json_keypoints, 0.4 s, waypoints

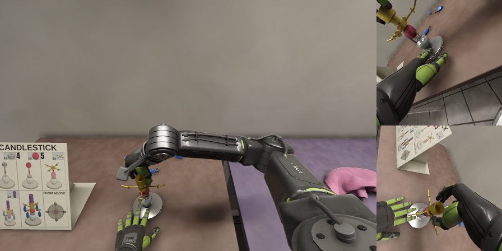R 475 -146 163, 0 -1 -100, 96 29 0, 44, tips 14 18 124, 23 77 125, 6 77 125, -10 41 59, -22 41 53. L 373 -67 -13, 9 5 -100, -87 48 -5, 51, tips 69 -88 87, 36 -149 89, 5 -159 94, -23 -148 93, -49 -123 83. Base. Camera 93 -53 624, 66 -48 -58, -59 -81 0
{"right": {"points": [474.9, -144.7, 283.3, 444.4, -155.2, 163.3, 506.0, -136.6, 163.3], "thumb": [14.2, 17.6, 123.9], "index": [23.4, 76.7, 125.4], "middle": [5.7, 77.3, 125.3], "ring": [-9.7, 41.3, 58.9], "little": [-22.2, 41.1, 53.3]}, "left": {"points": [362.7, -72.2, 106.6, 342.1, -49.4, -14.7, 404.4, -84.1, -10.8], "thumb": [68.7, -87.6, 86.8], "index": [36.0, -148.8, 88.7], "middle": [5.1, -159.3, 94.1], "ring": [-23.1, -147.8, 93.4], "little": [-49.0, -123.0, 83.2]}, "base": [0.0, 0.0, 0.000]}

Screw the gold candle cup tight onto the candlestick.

{"right": {"points": [476.5, -147.6, 282.8, 462.1, -177.3, 162.8, 493.0, -119.6, 162.7], "thumb": [14.0, 17.5, 124.0], "index": [23.4, 77.5, 125.4], "middle": [6.6, 77.2, 125.3], "ring": [-9.7, 40.4, 64.1], "little": [-21.6, 39.6, 58.5]}, "left": {"points": [365.0, -72.6, 101.3, 346.2, -50.8, -18.5, 395.2, -77.9, -18.1], "thumb": [68.7, -87.7, 87.1], "index": [34.9, -147.9, 89.6], "middle": [6.8, -145.2, 110.6], "ring": [-23.2, -147.9, 93.2], "little": [-49.2, -123.4, 81.6]}, "base": [0.0, 0.1, 0.000]}
